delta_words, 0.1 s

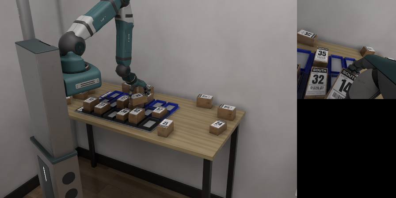R -83 713 1663, -15 96 24, 89 2 46, 92, tips 15 -8 124, 21 98 126, 4 99 125. Base. Camera 851, -1 40 91, 100 3 0

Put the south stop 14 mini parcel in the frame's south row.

R left 54 away 47 tipaway 1 ccw 8 close 15t501515503i500489502m500495500 B500500500
